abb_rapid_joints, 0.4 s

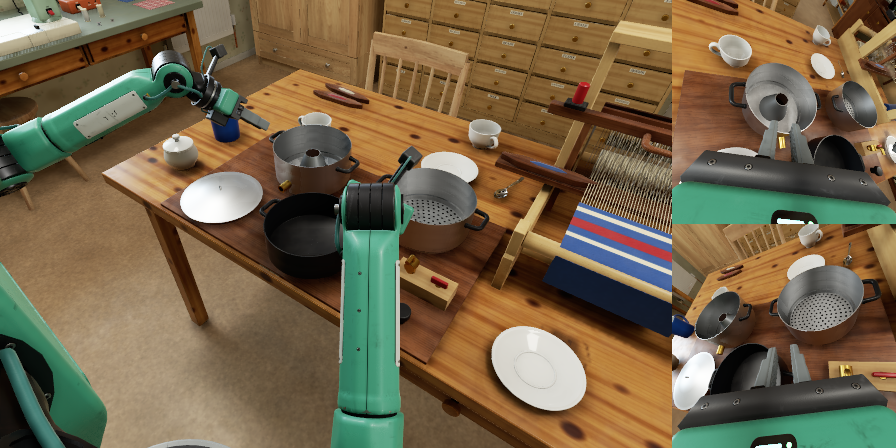R joints 25 10 -29 109 -162 73 26, 650 -41 168, 68 38 -62, 30 -92 -24, 19. L joints 28 47 -23 105 -125 61 24, 680 316 190, 66 -34 -67, -18 -94 30, 19. Torso joints 644. Base. Camera 161 -357 661, 55 48 -68, 65 -76 0
T_ROB_R: MoveAbsJ [25.2,10.5,-29.4,109.3,-162.4,73.3,25.6], vmax, fine, tool0;
T_ROB_R: g_MoveTo 19.4;
T_ROB_L: MoveAbsJ [28.5,46.6,-22.6,104.6,-125.2,61.4,24.5], vmax, fine, tool0;
T_ROB_L: g_MoveTo 18.7;
Set_torso [643.6];
Set_base [0.0,0.0,0.0];

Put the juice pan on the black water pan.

T_ROB_R: MoveAbsJ [39.2,5.9,-42.9,91.2,-163.9,70.6,41.8], vmax, fine, tool0;
T_ROB_L: MoveAbsJ [30.3,45.2,-23.2,95.0,-127.0,60.9,24.3], vmax, fine, tool0;
Set_base [-0.1,0.0,0.0];
